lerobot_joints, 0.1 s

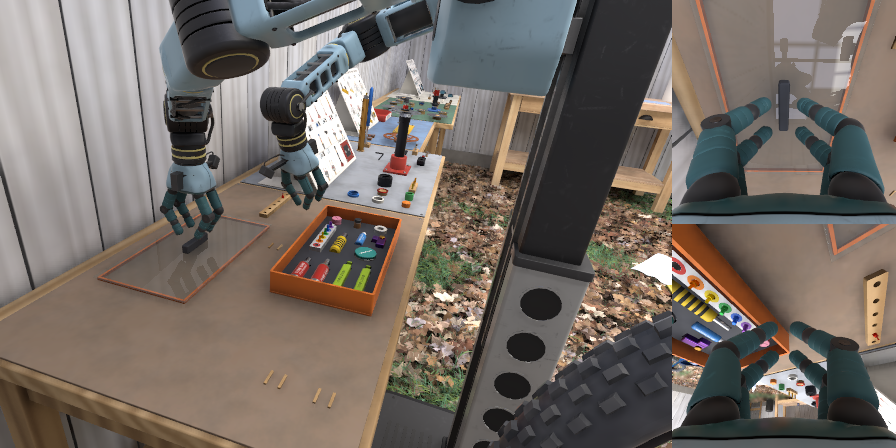R joints 69 17 -109 88 -106 85 -75, 365 -94 81, -15 -30 -94, 89 -45 0, 11, tips 19 -14 131, 19 14 131, -19 14 131, -19 -14 131. L joints 68 16 -104 59 -99 62 -129, 522 104 54, 0 0 -100, -100 -5 0, 26, tips 18 21 131, 19 -21 131, -19 -21 131, -19 21 131. Torso joints 801. Base. Camera 36 707 422, 28 -86 -42, -94 -34 8
{"right_j1.pos": 69.3, "right_j2.pos": 17.0, "right_j3.pos": -108.7, "right_j4.pos": 88.5, "right_j5.pos": -105.7, "right_j6.pos": 85.3, "right_j7.pos": -75.4, "right_grip.pos": 10, "right_thumb_x.pos": 18.6, "right_thumb_y.pos": -13.8, "right_thumb_z.pos": 131.1, "right_index_x.pos": 18.6, "right_index_y.pos": 13.9, "right_index_z.pos": 131.1, "right_middle_x.pos": -18.6, "right_middle_y.pos": 13.5, "right_middle_z.pos": 130.8, "right_ring_x.pos": -18.6, "right_ring_y.pos": -13.9, "right_ring_z.pos": 130.6, "left_j1.pos": 68.4, "left_j2.pos": 16.0, "left_j3.pos": -104.1, "left_j4.pos": 59.4, "left_j5.pos": -99.2, "left_j6.pos": 62.3, "left_j7.pos": -128.7, "left_grip.pos": 23, "left_thumb_x.pos": 18.3, "left_thumb_y.pos": 21.0, "left_thumb_z.pos": 131.2, "left_index_x.pos": 18.6, "left_index_y.pos": -21.0, "left_index_z.pos": 131.2, "left_middle_x.pos": -18.6, "left_middle_y.pos": -21.4, "left_middle_z.pos": 131.1, "left_ring_x.pos": -18.6, "left_ring_y.pos": 21.3, "left_ring_z.pos": 130.9, "t1.pos": 801.4, "forward.pos": 0.0, "left.pos": 0.0, "turn_left.pos": 0.0}

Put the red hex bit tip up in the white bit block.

{"right_j1.pos": 71.1, "right_j2.pos": 24.1, "right_j3.pos": -108.9, "right_j4.pos": 82.1, "right_j5.pos": -105.2, "right_j6.pos": 82.0, "right_j7.pos": -88.8, "right_grip.pos": 11, "right_thumb_x.pos": 18.6, "right_thumb_y.pos": -13.8, "right_thumb_z.pos": 131.2, "right_index_x.pos": 18.6, "right_index_y.pos": 14.5, "right_index_z.pos": 130.9, "right_middle_x.pos": -18.6, "right_middle_y.pos": 13.7, "right_middle_z.pos": 130.8, "right_ring_x.pos": -18.6, "right_ring_y.pos": -14.1, "right_ring_z.pos": 130.6, "left_j1.pos": 68.4, "left_j2.pos": 16.0, "left_j3.pos": -104.1, "left_j4.pos": 59.4, "left_j5.pos": -99.2, "left_j6.pos": 62.4, "left_j7.pos": -128.7, "left_grip.pos": 23, "left_thumb_x.pos": 18.3, "left_thumb_y.pos": 21.2, "left_thumb_z.pos": 131.3, "left_index_x.pos": 18.6, "left_index_y.pos": -20.9, "left_index_z.pos": 131.2, "left_middle_x.pos": -18.6, "left_middle_y.pos": -21.9, "left_middle_z.pos": 131.3, "left_ring_x.pos": -18.6, "left_ring_y.pos": 21.3, "left_ring_z.pos": 131.0, "t1.pos": 801.4, "forward.pos": -0.1, "left.pos": 0.1, "turn_left.pos": 0.0}
